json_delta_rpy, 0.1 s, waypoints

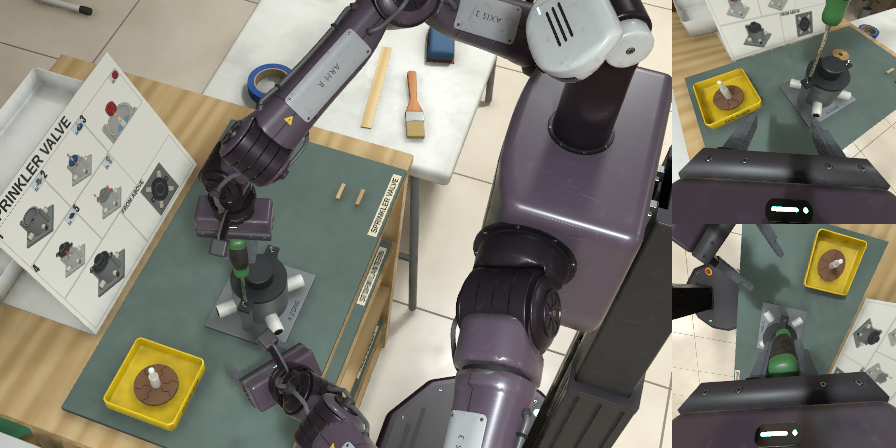R 490 114 255, 1 0 -100, 96 30 0, 29. L 423 218 130, 63 -43 -65, -57 -82 0, 76. Base. Camera 91 801 1434, 19 -55 -81, -94 -35 1

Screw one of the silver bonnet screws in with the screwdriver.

{"right": {"position": {"x": -0.6, "y": 0.8, "z": 0.4}, "rotation": {"roll": 0.0, "pitch": 0.1, "yaw": 26.0}, "grip": 0.00}, "left": {"position": {"x": 0.0, "y": -0.7, "z": 0.3}, "rotation": {"roll": -0.1, "pitch": -0.5, "yaw": 0.0}}, "base": {"forward": -0.2, "left": -0.4, "turn_left": 0.0}}
